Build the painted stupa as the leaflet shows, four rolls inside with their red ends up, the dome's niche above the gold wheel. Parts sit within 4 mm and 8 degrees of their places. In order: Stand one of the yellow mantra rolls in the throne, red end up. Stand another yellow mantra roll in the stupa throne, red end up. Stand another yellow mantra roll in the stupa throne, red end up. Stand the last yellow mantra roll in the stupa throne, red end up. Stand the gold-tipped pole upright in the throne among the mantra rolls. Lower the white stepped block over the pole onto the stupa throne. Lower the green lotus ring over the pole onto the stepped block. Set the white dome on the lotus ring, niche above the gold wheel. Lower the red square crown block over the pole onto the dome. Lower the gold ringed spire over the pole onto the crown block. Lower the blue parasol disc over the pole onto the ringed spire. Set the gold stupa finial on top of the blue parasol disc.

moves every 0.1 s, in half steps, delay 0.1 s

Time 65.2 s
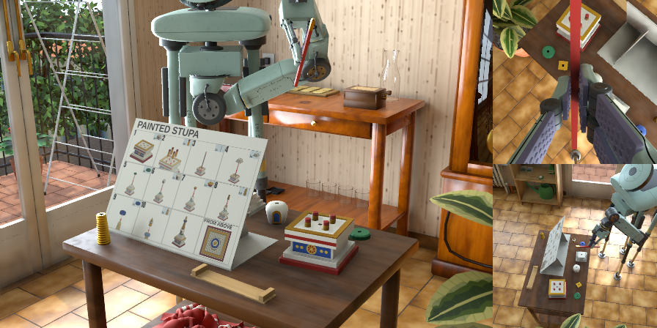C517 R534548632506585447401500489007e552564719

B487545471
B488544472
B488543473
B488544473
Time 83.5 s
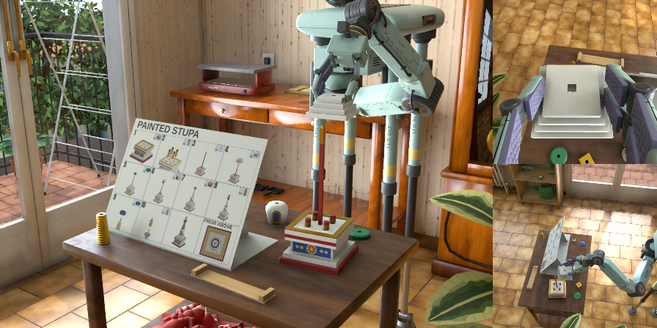C517 R546561578464564432412500547061e621581664

R485498474
R473498448
R466500441
R469500445498500498500
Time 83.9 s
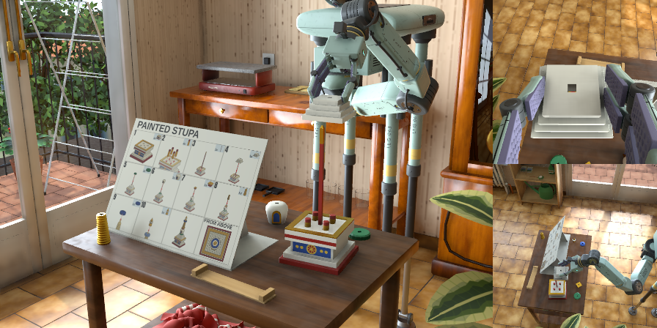C517 R543561571464565433412500547061e616579662

R479504461
R487512478
R495522489
R498530498
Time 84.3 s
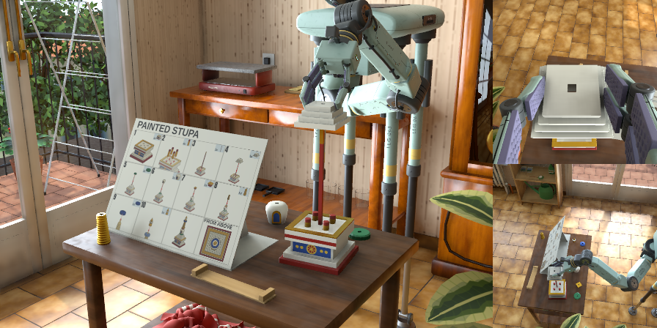C517 R538563563465565433412501547061e609578658

R500534500
R500530500
R500532500
R500534502
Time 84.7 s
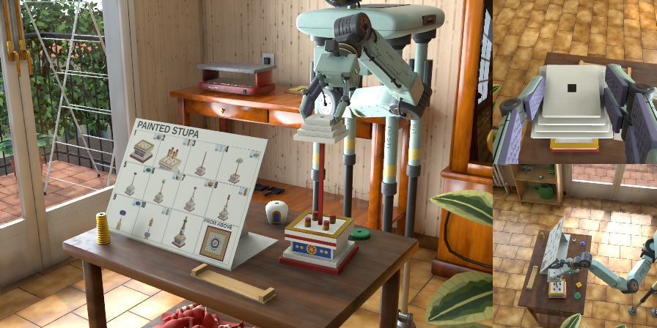C517 R538571563465565432412501547061e611582658

R500546502
R502560500e514544500
R502576500
R498584500
